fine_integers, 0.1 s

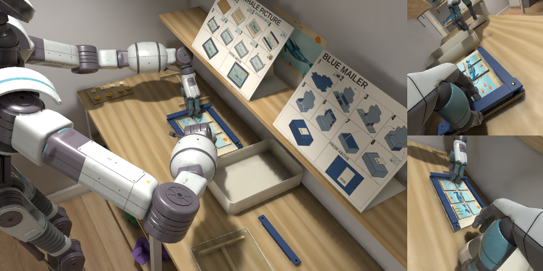R 621 -193 134, -1 0 -100, 81 58 -1, 77, tips 22 9 153, 34 107 155, 9 106 155. L 767 177 51, 1 -3 -100, 4 100 -3, 21, tips 20 -37 153, 33 -78 154, 9 -78 154. Base. Camera -12 -1177 1342, 39 62 -68, 87 -50 5
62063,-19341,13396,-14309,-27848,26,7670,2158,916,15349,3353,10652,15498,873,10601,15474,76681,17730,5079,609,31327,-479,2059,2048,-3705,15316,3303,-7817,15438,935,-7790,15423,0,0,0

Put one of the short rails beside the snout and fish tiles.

62051,-19346,13380,-14325,-27818,46,7675,2168,892,15349,3346,10659,15477,875,10581,15471,76716,17823,4879,620,31328,-478,609,2105,-5424,14819,3237,-7004,15218,852,-6925,15102,1,1,0
